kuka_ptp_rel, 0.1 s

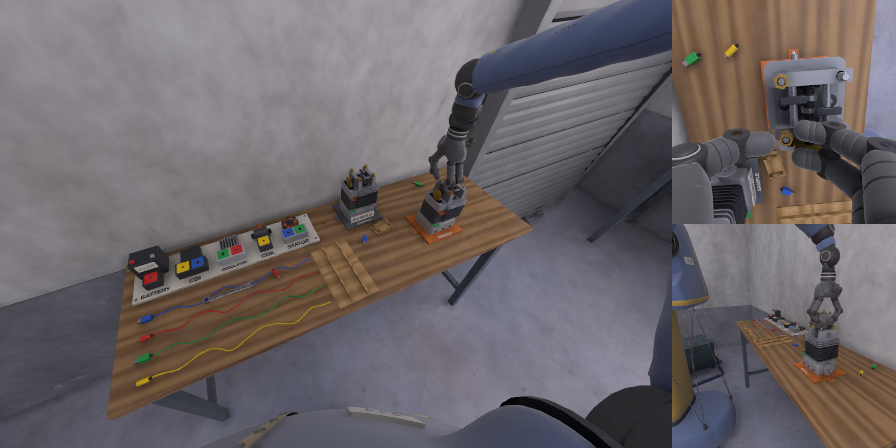R joints 120 38 -146 89 -54 24 -56, 846 -435 214, 0 0 -100, -98 -22 0, 17, tips 0 -20 158, 15 19 160, -15 19 160. Torso joints 757. Base. Head -4 47. Camera 137 -12 792, 67 -4 -74, -6 -100 0

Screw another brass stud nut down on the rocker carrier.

PTP_REL {A1 -0.11, A2 0.04, A3 0.19, A4 -0.01, A5 -0.17, A6 -0.08, A7 -10.44}
GRIP(16.8)
